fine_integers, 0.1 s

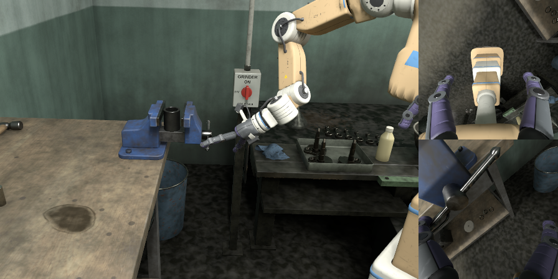R 236 -604 892, 43 -64 -64, -89 -16 -44, 126, tips 0 -101 127, 0 102 129. L 283 -25 1159, 0 0 -100, 0 -100 0, 126, tips 0 75 146, 0 -74 147. Camera 957 83 1400, -64 -64 -43, -72 70 3
23551,-60398,89199,19089,-19257,12485,12610,0,-10124,12670,0,10186,12885,28345,-2475,115928,-31403,-8,21,12610,0,7455,14602,0,-7402,14656

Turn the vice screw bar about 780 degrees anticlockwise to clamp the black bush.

22559,-61178,85523,19254,-19075,12396,12610,0,-10412,12350,0,10211,12863,28350,-2516,115923,-31406,-4,10,12610,0,7456,14602,0,-7402,14657
